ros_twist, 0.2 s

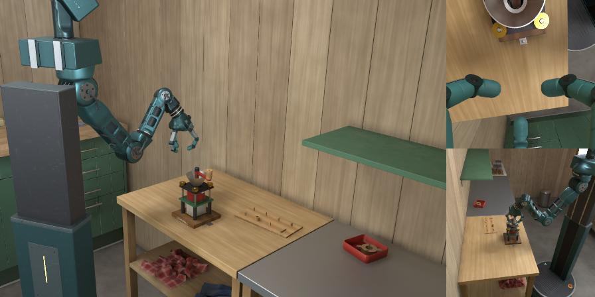R 474 -209 1119, 0 0 -100, -35 94 0, 54, tips 0 -35 140, 31 18 141, -31 18 141. Base. Camera -1236 -938 1766, 90 28 -33, 31 -95 2

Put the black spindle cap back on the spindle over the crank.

finished: true
